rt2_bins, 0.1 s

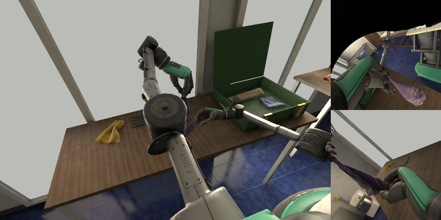R 563 5 144, -44 90 -6, 90 44 1, 21, tips 15 29 124, 21 65 126, 4 65 126, -13 66 121, -27 68 109. L 541 96 348, -10 -14 -98, 57 80 -18, 0, tips 13 -44 124, 23 -48 125, 3 -50 126, -12 -47 121, -28 -49 109. Base. Camera 56 294 700, 75 -18 -63, -29 -95 -8

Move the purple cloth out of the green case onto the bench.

0 126 132 127 129 128 129 198 128 128 128 128 128 128 128 128 128 128 128 128 128 128 128 128 128 128 128 128 128 255 128 128 128 128 128 128 128 128 128 128 128 128 128 128 128 128 128 128
